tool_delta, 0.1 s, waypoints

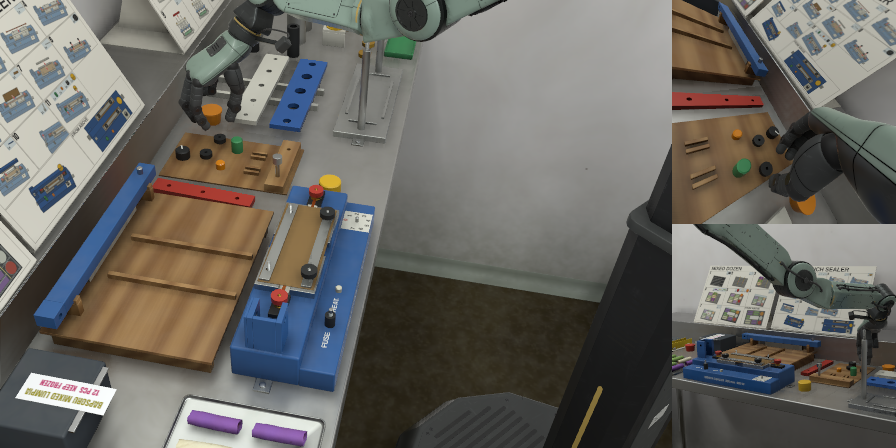R -202 795 1254, 0 100 0, -91 0 -41, 34, tips 20 30 149, 30 83 150, 9 83 150, -13 49 79. Base. Camera 855, 3 65 76, 100 -4 0

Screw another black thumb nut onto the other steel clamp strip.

R507498525500500500499t500500500i500500500r500500499 B500500500
